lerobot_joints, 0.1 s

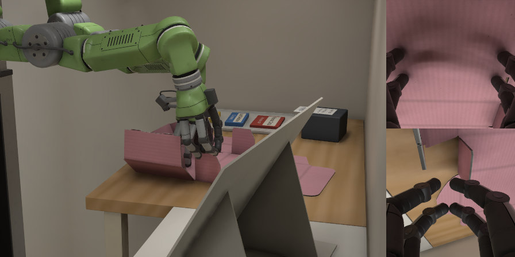R joints 2 20 58 23 46 -107 -51, 673 -164 96, 23 20 -95, 7 97 22, 10, tips 19 -19 147, 18 7 147, -18 5 147, -18 -11 147. L joints -19 13 52 33 40 -118 -36, 565 26 16, 1 -1 -100, 9 100 -1, 114, tips 19 65 146, 18 -65 147, -18 -65 146, -18 65 146. Torso joints 706. Base. Camera 1074 -1336 464, -34 91 -25, 94 35 0
{"right_j1.pos": 1.7, "right_j2.pos": 20.0, "right_j3.pos": 57.6, "right_j4.pos": 23.4, "right_j5.pos": 45.8, "right_j6.pos": -106.6, "right_j7.pos": -51.4, "right_grip.pos": 8, "right_thumb_x.pos": 18.6, "right_thumb_y.pos": -19.0, "right_thumb_z.pos": 146.9, "right_index_x.pos": 18.4, "right_index_y.pos": 6.8, "right_index_z.pos": 146.8, "right_middle_x.pos": -18.4, "right_middle_y.pos": 5.2, "right_middle_z.pos": 146.8, "right_ring_x.pos": -18.4, "right_ring_y.pos": -10.5, "right_ring_z.pos": 146.7, "left_j1.pos": -19.3, "left_j2.pos": 12.7, "left_j3.pos": 51.6, "left_j4.pos": 32.6, "left_j5.pos": 40.2, "left_j6.pos": -118.2, "left_j7.pos": -35.9, "left_grip.pos": 90, "left_thumb_x.pos": 18.6, "left_thumb_y.pos": 64.9, "left_thumb_z.pos": 146.1, "left_index_x.pos": 18.4, "left_index_y.pos": -64.9, "left_index_z.pos": 147.0, "left_middle_x.pos": -18.4, "left_middle_y.pos": -65.4, "left_middle_z.pos": 146.5, "left_ring_x.pos": -18.4, "left_ring_y.pos": 64.7, "left_ring_z.pos": 146.2, "t1.pos": 705.7, "forward.pos": 0.0, "left.pos": 0.0, "turn_left.pos": 0.0}

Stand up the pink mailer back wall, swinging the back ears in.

{"right_j1.pos": -1.0, "right_j2.pos": 22.7, "right_j3.pos": 53.7, "right_j4.pos": 24.2, "right_j5.pos": 39.2, "right_j6.pos": -102.1, "right_j7.pos": -51.6, "right_grip.pos": 6, "right_thumb_x.pos": 18.6, "right_thumb_y.pos": -19.2, "right_thumb_z.pos": 146.0, "right_index_x.pos": 18.4, "right_index_y.pos": 4.6, "right_index_z.pos": 146.8, "right_middle_x.pos": -18.4, "right_middle_y.pos": 4.2, "right_middle_z.pos": 146.7, "right_ring_x.pos": -18.4, "right_ring_y.pos": -5.5, "right_ring_z.pos": 146.7, "left_j1.pos": -19.3, "left_j2.pos": 12.7, "left_j3.pos": 50.0, "left_j4.pos": 32.5, "left_j5.pos": 39.4, "left_j6.pos": -116.6, "left_j7.pos": -36.6, "left_grip.pos": 94, "left_thumb_x.pos": 17.7, "left_thumb_y.pos": 65.8, "left_thumb_z.pos": 146.1, "left_index_x.pos": 18.4, "left_index_y.pos": -68.5, "left_index_z.pos": 146.2, "left_middle_x.pos": -18.4, "left_middle_y.pos": -65.5, "left_middle_z.pos": 146.5, "left_ring_x.pos": -18.4, "left_ring_y.pos": 63.1, "left_ring_z.pos": 147.5, "t1.pos": 704.8, "forward.pos": 0.0, "left.pos": 0.0, "turn_left.pos": 0.0}
